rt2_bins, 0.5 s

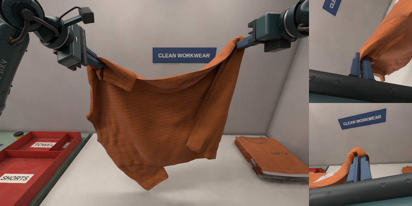R 574 -235 1476, 93 21 -30, 22 -97 0, 4. L 567 207 1422, 81 -27 -52, -58 -22 -79, 4. Base. Head 3 22. Camera 122 5 1465, 93 5 -37, 5 -100 0

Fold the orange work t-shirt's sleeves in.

0 131 122 110 128 131 131 249 136 147 178 160 123 131 247 128 128 128 128 128
